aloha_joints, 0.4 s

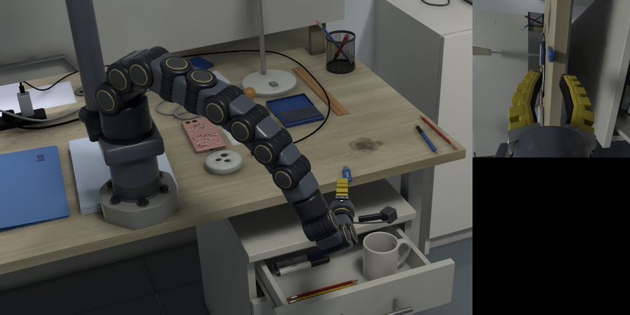R joints 51 35 1 11 64 33 117, 403 -144 269, 43 90 -9, -4 -8 -100, 25. Camera -156 -1345 1170, 23 82 -52, 95 -31 -7
[0.891, 0.607, 0.010, 0.199, 1.122, 0.574, 2.034, 0.29]

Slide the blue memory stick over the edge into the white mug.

[0.852, 0.605, -0.018, 0.212, 1.193, 0.551, 2.014, 0.36]
